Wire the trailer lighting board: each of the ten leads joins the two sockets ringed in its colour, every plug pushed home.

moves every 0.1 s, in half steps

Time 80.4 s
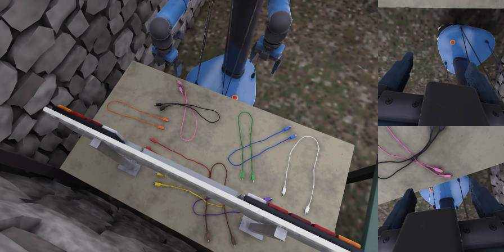C568 R464707401500600500419500559094e482670476 L565707401500600500419500559094e585674474

hold
B502500500
B508501500
B517503500
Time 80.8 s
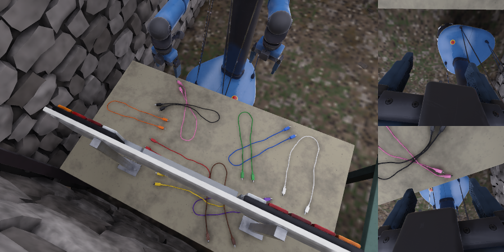C568 R463707400500600500419500559094e481670475 L564707400500600500419500559094e584674473

B525504500
B530504500
B533505499
B533505499
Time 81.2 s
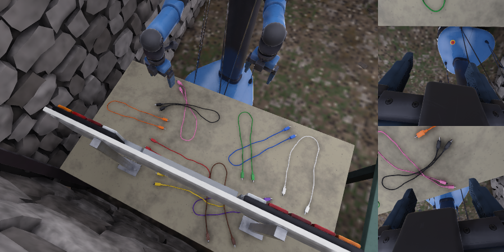C568 R456708387500600500419500559094e476670464 L557708387500600500419500559094e579674462

B532505500
B528504500
B523504500
B516503500
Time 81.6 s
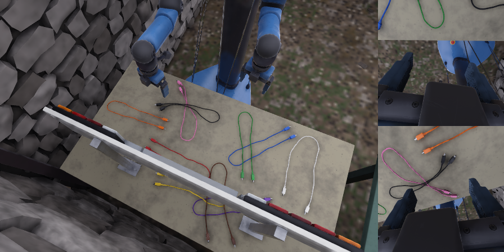C568 R451708376500600500419500559094e470670452 L552708376500600500419500559094e573674451

B508501500
hold
hold
hold
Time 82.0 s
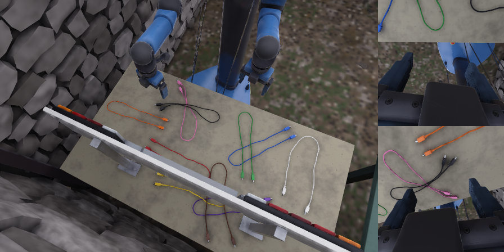C568 R450707376500600500419500559094e469670450 L551707376500600500419500559094e572674449

hold
hold
hold
hold
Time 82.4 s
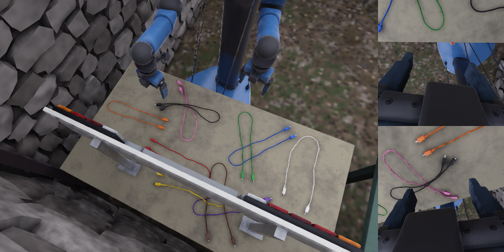C568 R450708376500600500419500559094e469670451 L551708376500600500419500559094e572674449

hold
hold
hold
R500504500 L500504500
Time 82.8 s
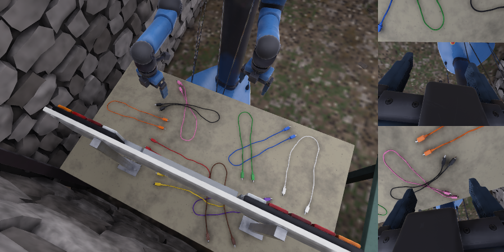C568 R450707376500600500419500559094e469670450 L551707376500600500419500559094e572674449

R499516498e500516500 L499516498e500516500
R500524500e500526500 L500524500e500526500
R500520500e500524500 L500518500e499524498
L500506500
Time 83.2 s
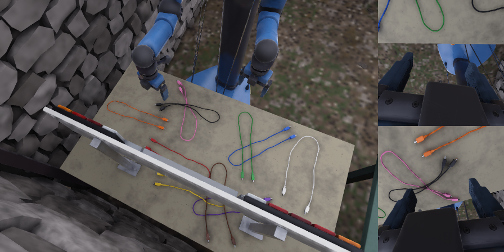C568 R450712375500600500419500559094e469674451 L551712376500600500419500559094e572678449

hold
hold
hold
hold
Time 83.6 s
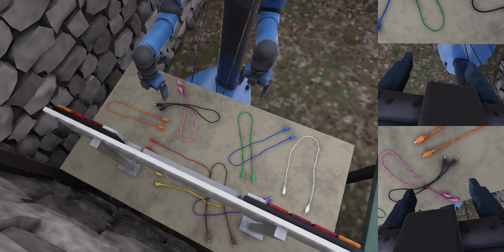C568 R450712376500600500419500559094e469674450 L551711376500600500419500559094e572678449

L493508483499492498460
L484518460496484498460
L473532431492472499460
L465544405489460498500
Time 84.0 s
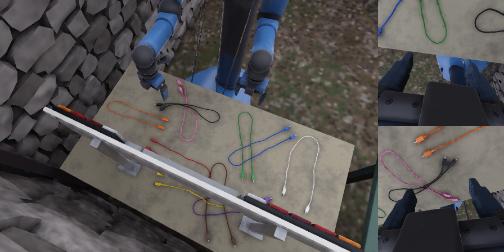C568 R450712376500600500419500559094e469674450 L547717365502600496411503545090e570680442

L460552391486454498500
L458552388484452499460
L458552388483452500472
L461554388483452500500
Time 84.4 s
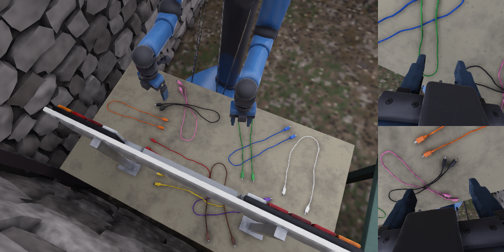C568 R450712375500600500419500559094e469674450 L539727343506599488401508515053e565682424

L460554391483452500500
L460554391481450501500
L462558390481450501500
L462562394481450501500
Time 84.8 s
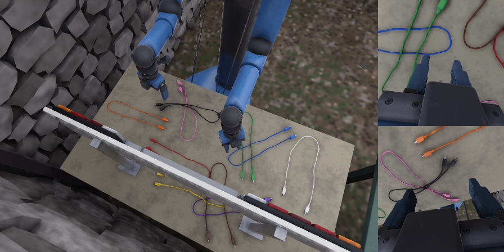C568 R450712376500600500419500559094e469674450 L530742316514597478404507472040e556679404

L468564410482454503500
L475564427483460504500
L484548450487470502500
L490528472491480501500
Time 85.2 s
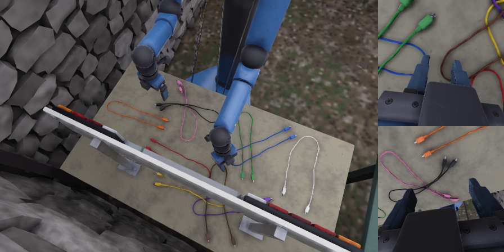C568 R450712375500600500419500559094e469674450 L525754302519594473415502447040e547672387

L498514490
L500504497497498502500
hold
hold
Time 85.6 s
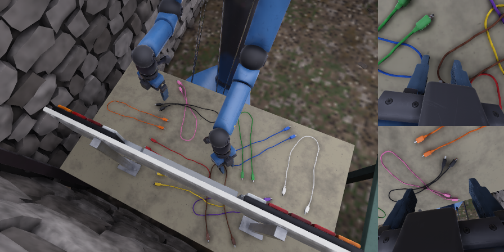C568 R450712376500600500419500559094e469674450 L524755301519594471417500445040e546671385

L500504500
L500510500
L501512502
L501514502
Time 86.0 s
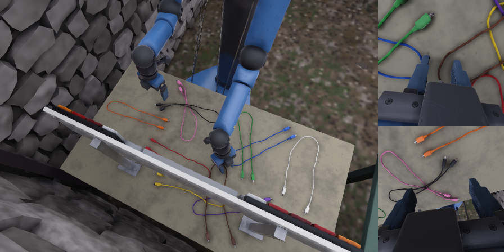C568 R450712375500600500419500559094e469674450 L525757301519594471417500445040e546671385

L500512500
L500508500500500500460
L500504500
hold
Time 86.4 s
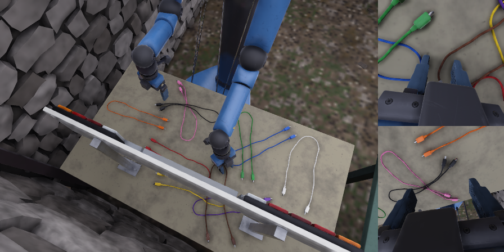C568 R450712376500600500419500559094e469674450 L525759301519594471417500445040e545670383

hold
hold
hold
hold
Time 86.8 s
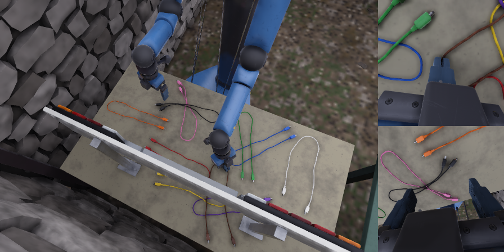C568 R450712376500600500419500559094e469674450 L525759301519594471417500445003e545670384

hold
hold
hold
L499488508
L495474518500498497500
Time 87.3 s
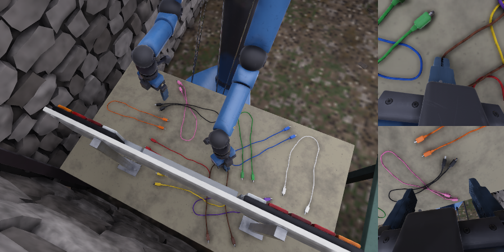C568 R450712376500600500419500559094e469674450 L524758302519594471417500445002e546671385

L491458533500496497500
L488446545500496497500
L488440555
L488442562500498497500
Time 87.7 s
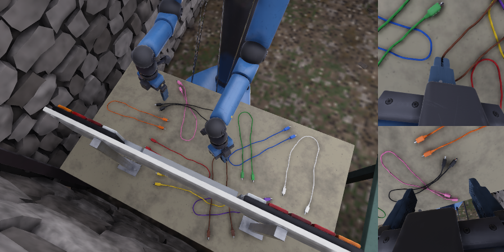C568 R450712376500600500419500559094e469674450 L522747311521594472418501443002e549676395

L486450571500496497500
L485460576
L486472581
L487480585
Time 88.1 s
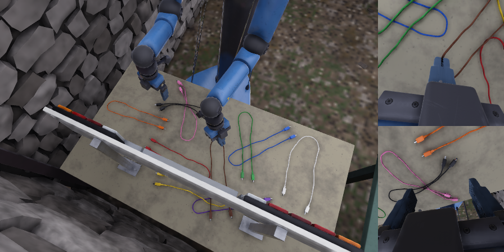C568 R450712375500600500419500559094e469674450 L519738327522593472419502442002e553680408

L487488585
L488494587
L488498587
L488502587
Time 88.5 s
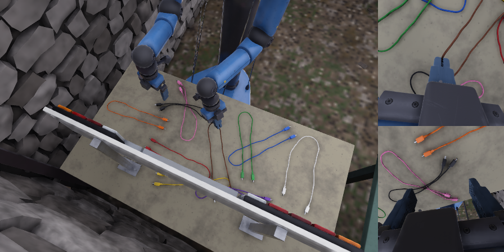C568 R450712376500600500419500559094e469674450 L516736346523593472419502441002e560682419

L489508586501500502500
L489514586
L490520583501502502500
L492528582
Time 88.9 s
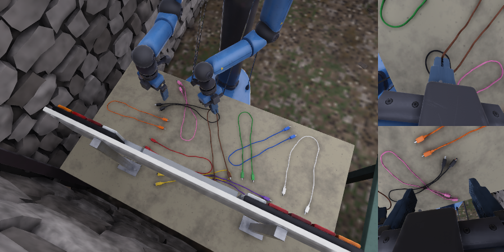C568 R450712376500600500419500559094e469674450 L514739365522593472419501442002e568682425

L493540576502502503500
L493550571502504503500
L494556565
L497560558501502502500
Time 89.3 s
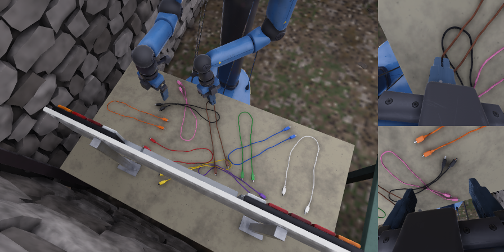C568 R450712376500600500419500559094e469674450 L512749381520594471417501444002e573681427

L498550546
L499536533501502502500
L500522517
L501510504501500502524
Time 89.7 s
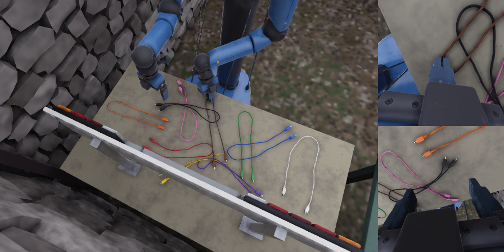C568 R450712376500600500419500559094e469674450 L512758388519594471417500445002e575681426

L500502500
L500500500
L500500500
hold
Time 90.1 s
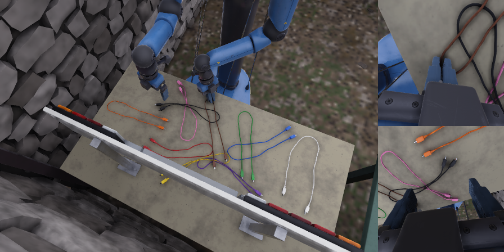C568 R450712376500600500419500559094e469674450 L512758388519594472417500444007e575681426

hold
hold
hold
L500482500
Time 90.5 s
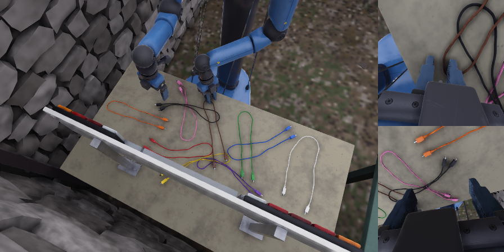C568 R450712376500600500419500559094e469674450 L512758388519594472417500444026e575681426

L500466500
L500460500
L500462500
L500476500
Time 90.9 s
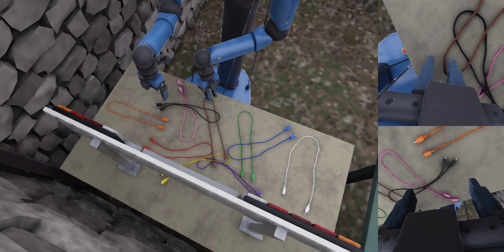C568 R450712376500600500419500559094e469674450 L512750388518594472417500444026e576681427

hold
hold
hold
R486496508495500503460 L499480498499502498500
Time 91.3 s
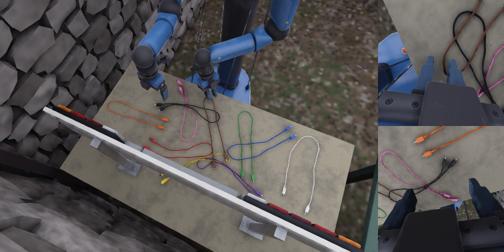C568 R450712376500600500419500559094e469674450 L512750388519594472417500444026e576681427

R465492517489500508460 L500458490499504498500
R437486532479500512460 L497438458496510498500
R413480544471500518500 L495430423492516499500
R399476551469500522500 L492440395488518496500
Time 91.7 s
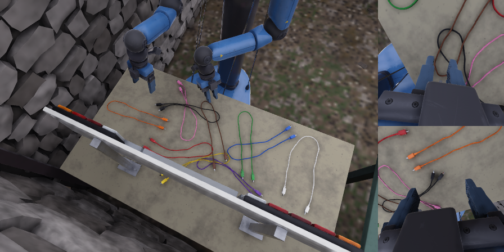C568 R437709382491598485419502559083e468678461 L511738379517593468413499451026e575681428

R395474552468500525460 L494458377487518495500
R398474550470500526460 L496474369487518495500
R409474547471500525472 L497486367487520495500
R432480536478502521500 L497498367487522495500
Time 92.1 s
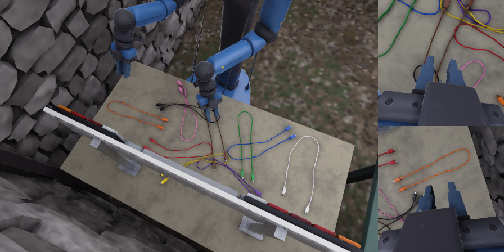C568 R413702394473588461419501559026e471681477 L510731348515588456406499465026e565682424

R457488523485502513500 L499508366485522496500
R481494511 L499524371486522498500
L500540375488522496500
R499500498 L499558388489524495500
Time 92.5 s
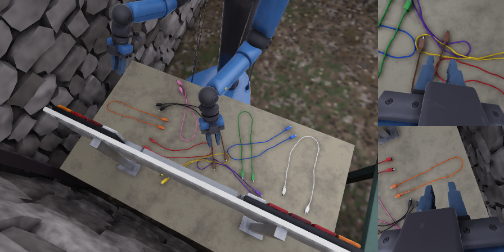C568 R410701396469585457419500559026e472682480 L510738320509584446402499481026e557681414

L502570406489524495500
L503560434492518499500
L501540463494512499500
L498520484497508500500
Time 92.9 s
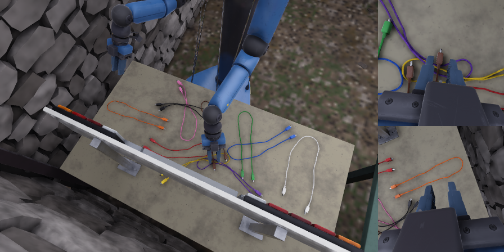C568 R409701396469585457419500559026e472682480 L511749307504581441400501493026e552679405

hold
hold
hold
L501510494516496501500
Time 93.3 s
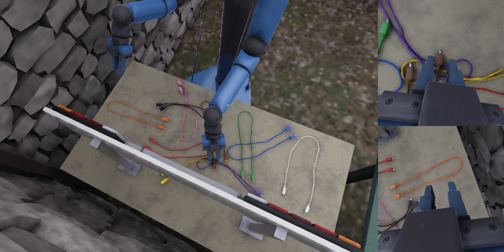C568 R409701396469585457419500559026e472682480 L511750307504582442400501494026e552679405

L502520489531494503500
L501530487531494503500
L500536490526496502500
L501530494516498501500
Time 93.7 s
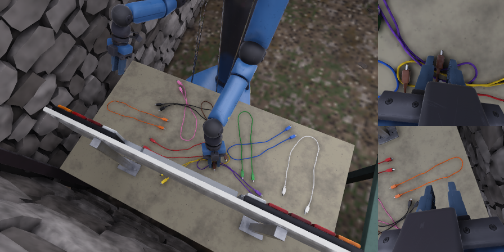C568 R409701396469585457419500559026e472682480 L511756304504592461400501490026e547675393

L502520499507498503474
L501510502
L501504502500500500500
hold
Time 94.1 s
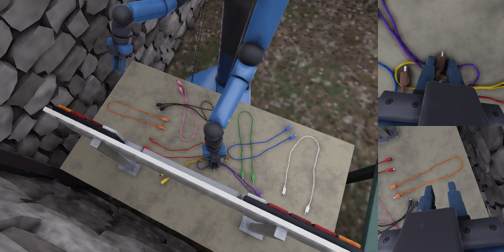C568 R410701396469585457419500559026e472681480 L511758304504592462401500490017e546674391

hold
L500504500
hold
hold
L490490502497502500500
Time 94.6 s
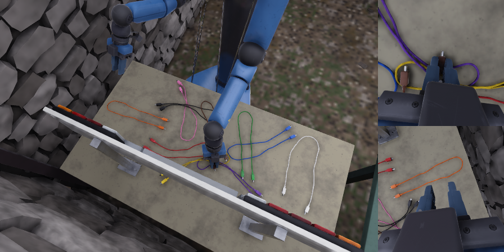C568 R409701396469585457419500559026e472682480 L511758304504593462401500490012e546674391

L472472505494506499500
L448446510492510499500
L431426517490512500500
L417418522488514501500
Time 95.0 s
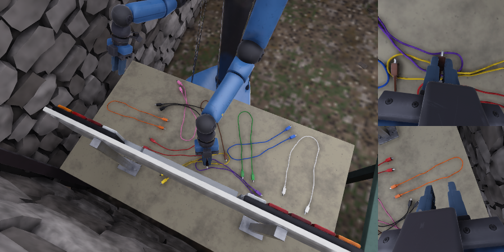C568 R409701396469585457419500559026e472682480 L501747306502590457400500496011e545675395

L411422526486514500500
L403428529484516502500
L400434531487516502500
L400438531488516504500
